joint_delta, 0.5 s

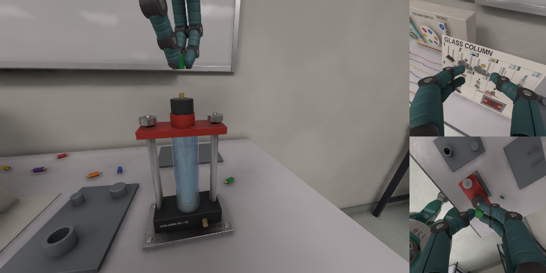R joints 102 72 -60 121 111 -100 136, 370 -183 1093, 1 -1 -100, 49 -87 1, 4, tips 0 -12 145, 12 10 146, -12 9 146. L joints 104 93 -90 120 52 -41 155, 583 291 1102, 83 -14 -54, -17 -99 0, 45, tips 0 32 146, 12 -31 147, -12 -31 146. Torso joints 469. Base. Head -42 21. Camera 177 -62 1058, 70 -62 -36, -67 -75 0

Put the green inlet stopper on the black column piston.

R486500496508489511501496t500511495i500491496m500492497 L500500500500500500500499t500500500i500500500m500500500 B500500500 E501500
